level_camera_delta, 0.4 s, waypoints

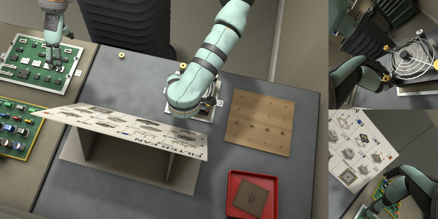R -263 689 460, 0 100 0, -25 0 -97, 81, tips 13 -10 103, 18 89 104, 3 90 105. L 29 837 406, -2 100 0, 25 0 -97, 14, tips 15 -25 105, 20 -52 105, 5 -51 105. Base. Camera 933, 0 92 39, 100 0 0

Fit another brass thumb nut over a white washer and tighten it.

R500500500500500500500 L501500500499610498497t500499500i500501500m500501500 B500500500
